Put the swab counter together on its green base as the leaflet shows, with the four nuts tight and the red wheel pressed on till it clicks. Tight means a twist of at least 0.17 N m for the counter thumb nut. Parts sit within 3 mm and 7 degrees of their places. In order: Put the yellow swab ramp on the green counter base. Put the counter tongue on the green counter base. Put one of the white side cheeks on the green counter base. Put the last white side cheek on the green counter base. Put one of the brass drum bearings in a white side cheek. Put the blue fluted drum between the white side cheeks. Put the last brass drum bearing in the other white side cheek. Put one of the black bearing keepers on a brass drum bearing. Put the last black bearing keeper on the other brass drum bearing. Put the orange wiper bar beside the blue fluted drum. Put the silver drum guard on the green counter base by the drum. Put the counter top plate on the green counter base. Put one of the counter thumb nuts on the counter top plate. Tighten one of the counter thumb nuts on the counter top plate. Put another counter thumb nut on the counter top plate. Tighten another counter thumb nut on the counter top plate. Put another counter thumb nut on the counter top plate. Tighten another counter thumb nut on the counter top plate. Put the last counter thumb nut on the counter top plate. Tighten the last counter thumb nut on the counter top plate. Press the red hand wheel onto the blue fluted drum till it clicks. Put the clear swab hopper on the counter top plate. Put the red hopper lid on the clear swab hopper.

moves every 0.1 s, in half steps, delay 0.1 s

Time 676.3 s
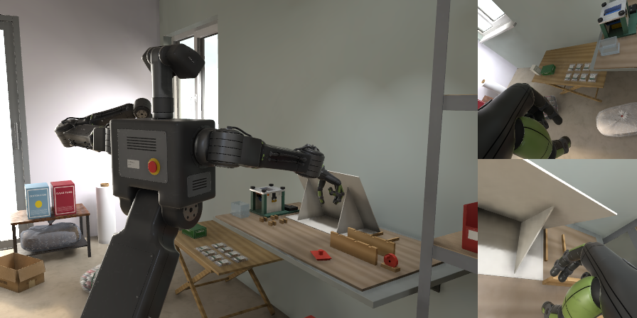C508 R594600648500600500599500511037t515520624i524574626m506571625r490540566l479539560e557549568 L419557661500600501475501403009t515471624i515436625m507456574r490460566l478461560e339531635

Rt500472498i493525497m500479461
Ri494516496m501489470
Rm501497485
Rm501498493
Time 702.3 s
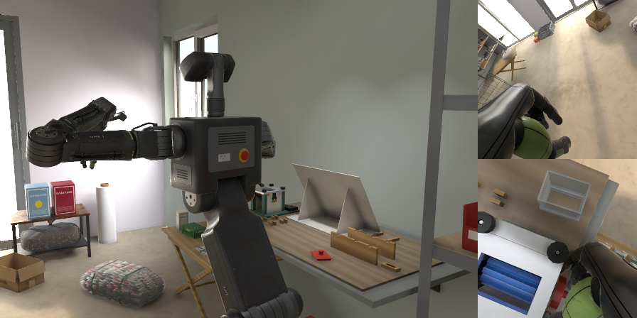C508 R530620767573568505439569461040t514509624i515585625m506544574r490540565l478540559e532554710 L368557599499600500587501451009t515471624i515436625m507456574r490460566l478461560e373531515

R484496515514488509500t503500501
R478488520517490512500
R476478519516496514500t499500500
R469460514510518514500
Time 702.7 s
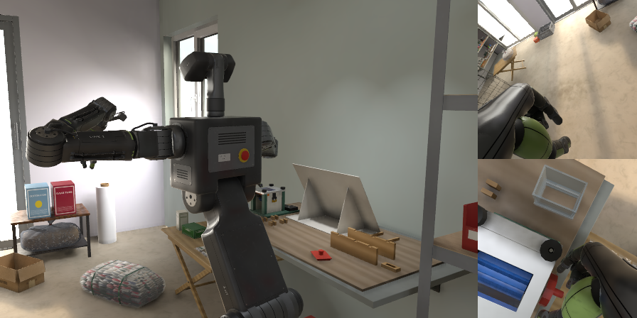C508 R527619770569571514437568462040t517509625i515585625m506544574r490540566l478540559e535553710 L368557599499600500587501451009t515471624i515436625m507456574r490460566l478461560e373531515

R461444507502542513500
R458442500497554514500
R458450493496558516500
R462464486501560515500
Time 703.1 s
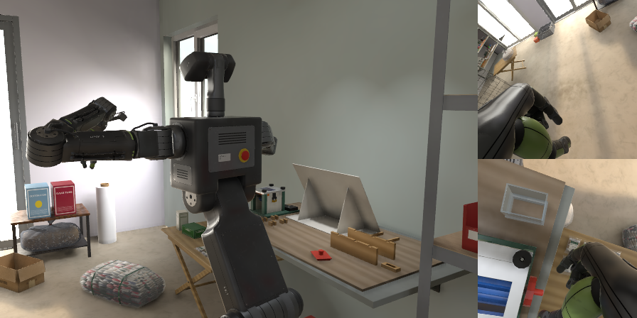C508 R519610772563577501424562482040t516509625i515585625m506544574r490540566l478540559e532550711 L368557599499600500587501451009t515471624i515436625m507456574r490460566l478461560e373531515

R464474481503560516500
R468480476503560516500
R467482473505562517500e555500488
R467484473505562517500e559496485
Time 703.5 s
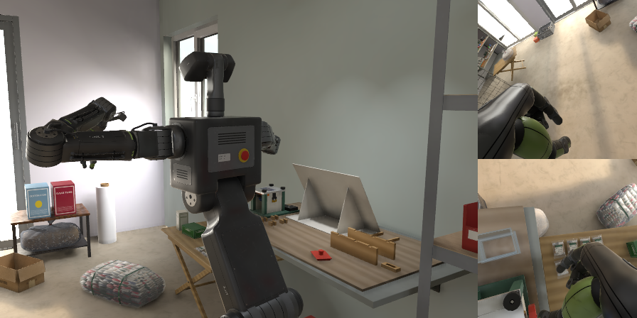C508 R510604767549584477417553519040t516509625i515585625m506544574r490540566l478540559e538549710 L368557599499600500587501451009t515471624i515436625m507456574r490460566l478461560e373531515

R468486470503560516500
R473486469503560516500
R478490467503562516500
R484492467505562515500
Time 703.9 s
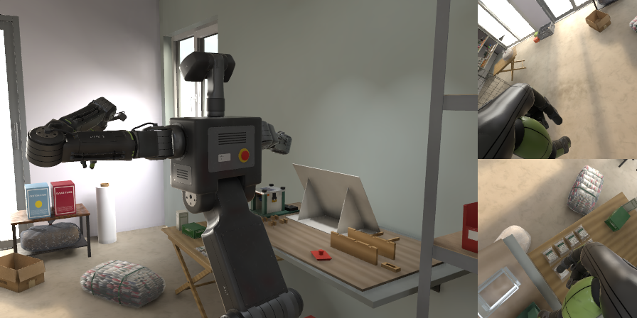C508 R502602761525589463429543556040t515509625i515585625m506544574r490540566l478540559e551548706 L368557599499600500587501451009t515471624i515436625m507456574r490460566l478461560e373531515

R489496464508562513500
R492498463512562509500
R494500464514560503500
R496502464513560500500
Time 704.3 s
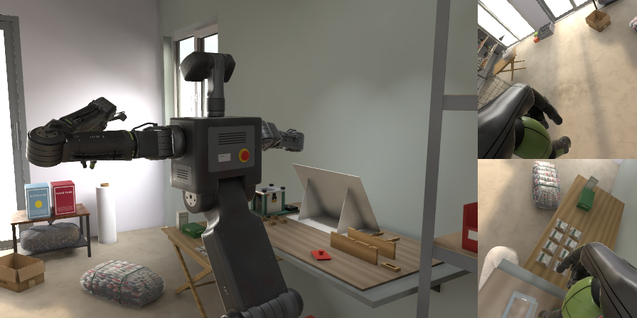C508 R499602754501593464458533585040t515509625i515585625m506544574r490540566l478540559e564545699 L368557599499600500587501451009t515471624i515436625m507456574r490460566l478461560e373531515

R500504466513562500500
R502506465515562499500
R503506463515560499500
R503508461513560498500
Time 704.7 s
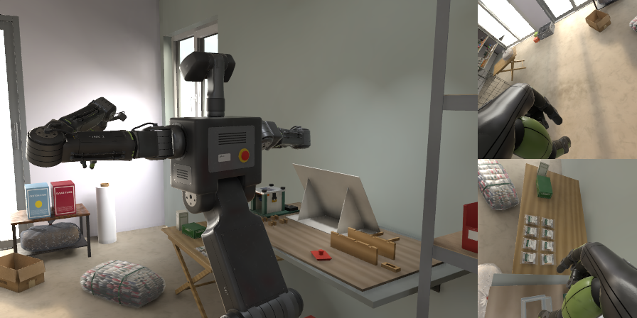C508 R498603747488597478500522598040t515509625i515585625m506544574r490540566l478540559e569541696 L368557599499600500587501451009t515471624i515436625m507456574r490460566l478461560e373531515

R506510460513562498500
R506512460515562499500
R506512460515562499500
R506512460513560498500
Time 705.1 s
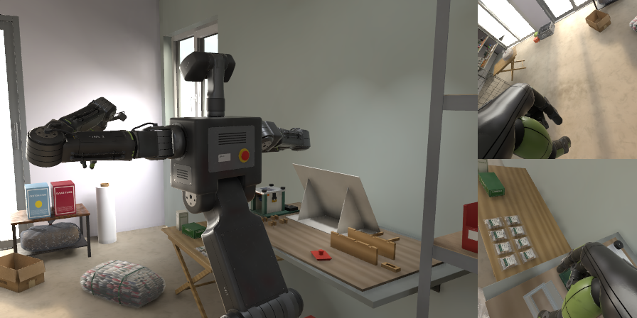C508 R498605740483598497543510590040t515509625i515585625m506544574r490540566l478540559e568544696 L368557599499600500587501451009t515471624i515436625m507456574r490460566l478461560e373531515

R506514460513558498500e462536518
R503510467511550498500e462530518
R502506477509538499500e470526513
R503504486504520499500
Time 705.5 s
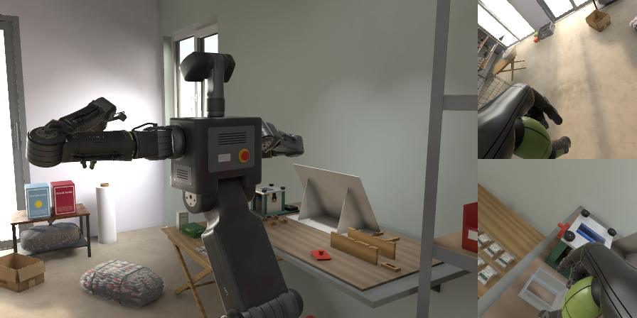C508 R500608733486598515575501566040t515509625i515585625m506544574r490540566l478540559e561551700 L368557599499600500587501451009t515471624i515436625m507456574r490460566l478461560e373531515

hold
hold
hold
hold
hold
